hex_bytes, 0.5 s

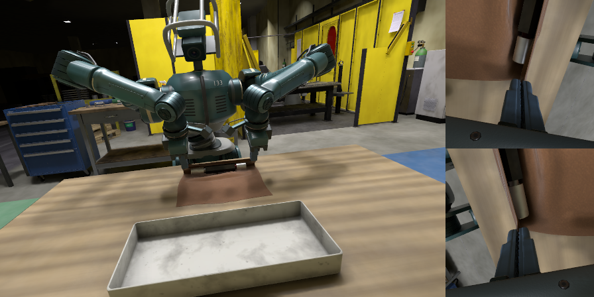R -144 265 642, -3 92 40, 8 40 -91, 2. L 77 265 659, -4 91 40, -7 -40 91, 2. Base. Camera 1172, -3 33 94, 100 9 0

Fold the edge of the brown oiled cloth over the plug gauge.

7F689186291F7FA7EAD8D7FB75C8766D07FE7FDD93800800800
